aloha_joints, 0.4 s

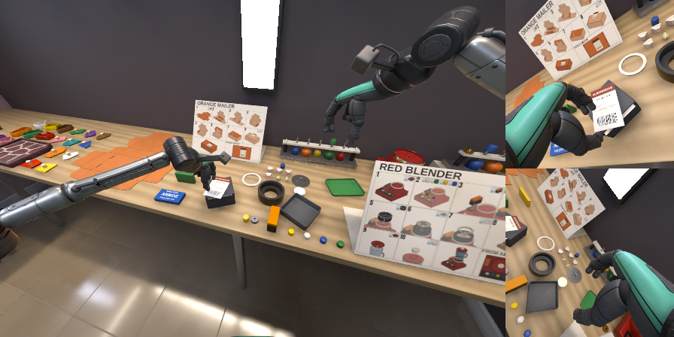R joints 86 61 -58 110 77 -84 31, 497 -218 367, -1 1 -100, 97 26 -1, 63, tips 15 7 125, 24 85 125, 6 85 125, -10 40 66, -22 39 59. L joints 69 49 -73 106 43 -71 59, 545 154 154, 1 0 -100, -100 1 -1, 38, tips 15 -20 124, 24 -73 125, 7 -74 125, -10 -40 66, -21 -39 60. Torso joints 321. Base. Head 0 36. Camera 111 0 568, 78 0 -63, 0 -100 0
[1.196, 0.848, -1.276, 1.846, 0.746, -1.234, 1.024, 0.40, 0.015, -0.020, 0.124, 0.024, -0.073, 0.125, 0.007, -0.074, 0.125, -0.010, -0.040, 0.066, -0.021, -0.039, 0.060, 1.497, 1.071, -1.005, 1.927, 1.340, -1.469, 0.547, 0.65, 0.015, 0.007, 0.125, 0.024, 0.085, 0.125, 0.006, 0.085, 0.125, -0.010, 0.040, 0.066, -0.022, 0.039, 0.059, 0.321, 0.000, 0.000, 0.000, 0.000, 0.629]

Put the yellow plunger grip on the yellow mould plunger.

[1.170, 0.721, -1.348, 1.908, 0.671, -1.240, 1.052, 0.40, 0.015, -0.020, 0.124, 0.024, -0.073, 0.125, 0.007, -0.074, 0.125, -0.010, -0.041, 0.065, -0.021, -0.039, 0.059, 1.497, 1.071, -1.006, 1.926, 1.339, -1.469, 0.547, 0.65, 0.015, 0.007, 0.125, 0.024, 0.085, 0.125, 0.006, 0.085, 0.125, -0.010, 0.040, 0.066, -0.021, 0.039, 0.059, 0.321, 0.000, 0.000, 0.000, -0.003, 0.626]
